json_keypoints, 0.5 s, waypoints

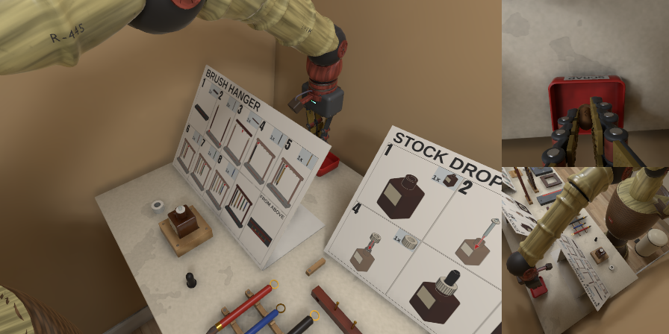R 824 253 78, 11 1 -99, -9 100 0, 12. Base. Camera 345 -218 598, 36 64 -68, 86 -51 -2
{"arm": {"points": [810.1, 251.7, 197.4, 825.2, 237.3, 78.2, 822.4, 269.1, 78.2]}, "base": [0.0, 0.0, 0.000]}

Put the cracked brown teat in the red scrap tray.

{"arm": {"points": [812.1, 251.4, 179.5, 826.8, 242.9, 60.3, 825.0, 263.1, 60.4]}, "base": [0.5, 0.5, 0.000]}
